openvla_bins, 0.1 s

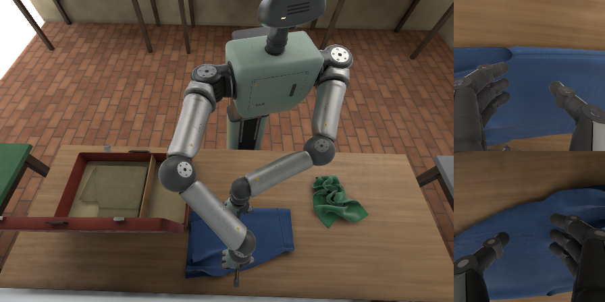R 40 449 927, -1 55 83, -100 -3 0, 55, tips 0 -37 145, 23 36 146, 0 36 146, -23 35 146. L 46 275 1028, -1 51 86, 100 2 -1, 55, tips 0 37 145, 23 -36 146, 0 -35 146, -23 -35 146. Base. Camera 1100, 1 -51 -86

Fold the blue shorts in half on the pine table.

131 128 128 128 128 128 113 128 128 128 128 128 128 128 128 128 128 128 128 131 128 128 128 128 128 112 128 128 128 128 128 128 128 128 128 128 128 128 128 125 128
